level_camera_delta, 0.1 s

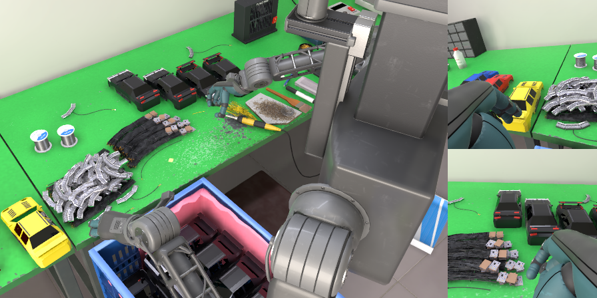R -23 933 1132, -41 86 -30, -41 12 90, 32, tips 16 13 112, 16 77 109, 6 44 74, -10 40 66. L -228 902 646, -4 92 40, 97 13 -20, 96, tips 15 12 123, 21 -106 124, 4 -106 125, -13 -107 122. Base. Camera 1078, 1 70 72, 100 -2 0

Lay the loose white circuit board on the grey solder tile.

R490535535503481508491t500508496i500501500m500500500r500500500 L500500500 B500500500
